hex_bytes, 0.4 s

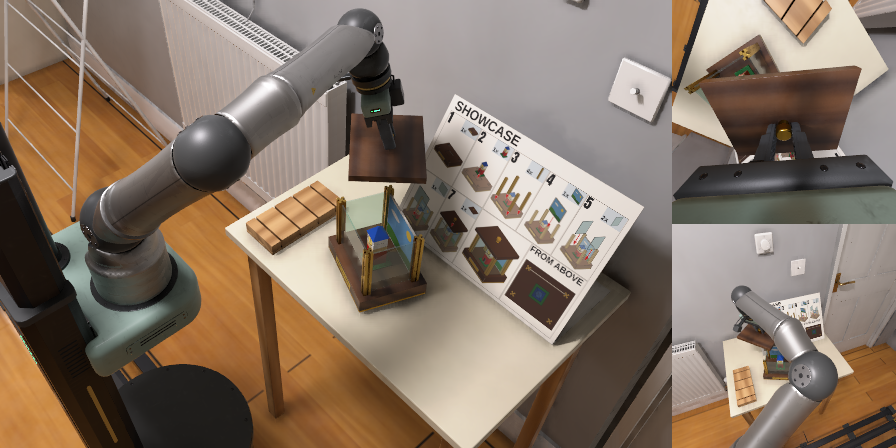R 103 788 973, 28 96 -1, 5 0 100, 21. Camera 1850, 0 72 69, 100 -1 0

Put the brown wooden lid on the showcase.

8BF44A91A71280B48BE63
